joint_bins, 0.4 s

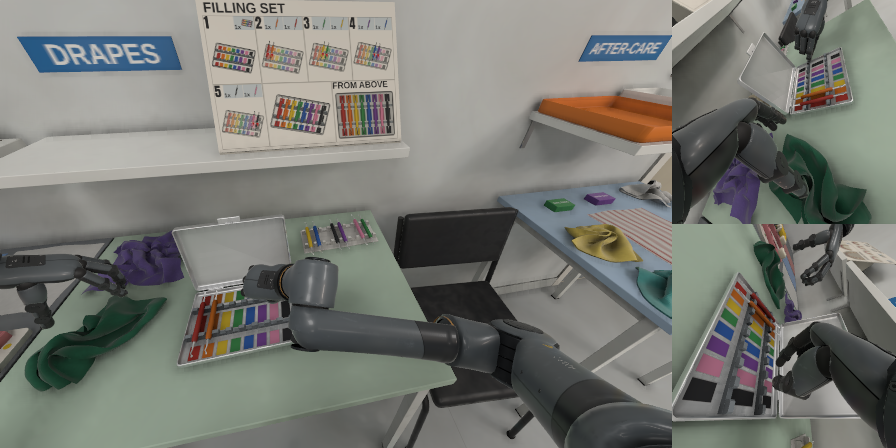R joints 39 32 -61 121 18 -60 6, 500 96 850, 50 2 -87, 25 95 17, 5, tips 17 31 124, 25 62 125, 6 44 74, -13 40 66. L joints -3 74 18 106 104 -81 -42, 478 429 911, -1 -1 -100, -58 82 0, 94, tips 17 9 123, 29 -102 125, 6 -102 125, -18 -102 121. Torso joints 556. Base. Head -8 38. Camera 136 -12 1323, 78 -11 -62, -14 -99 0

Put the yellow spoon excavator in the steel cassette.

110 179 153 152 161 151 108 13 128 128 128 128 128 128 128 128 128 128 128 128 128 128 128 128 128 128 128 250 128 128 128 128 128 128 128 128 128 128 128 128 128 128 128 128 128 128
